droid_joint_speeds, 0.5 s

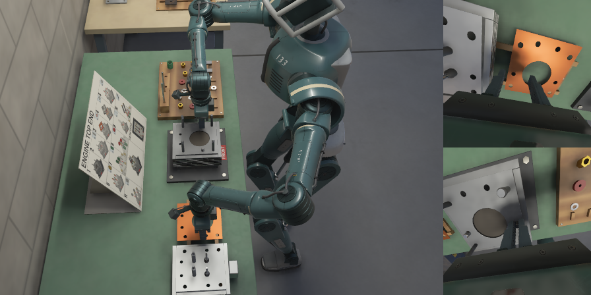R joints 82 17 -99 107 80 -81 90, 365 -6 94, 0 0 -100, 0 -100 0, 9. L joints 94 74 -123 108 -98 62 35, 375 385 36, 0 -1 -100, 0 -100 1, 49. Torso joints 439. Base. Camera 367 1119 1382, -4 -62 -79, -100 6 1

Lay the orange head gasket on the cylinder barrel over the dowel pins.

[0.02, 0.00, 0.01, 0.01, 0.02, -0.01, 0.00, 0.80, -0.02, -0.01, 0.00, -0.01, -0.01, -0.02, 0.00, 0.55, 0.000, 0.000, 0.000, 0.000]
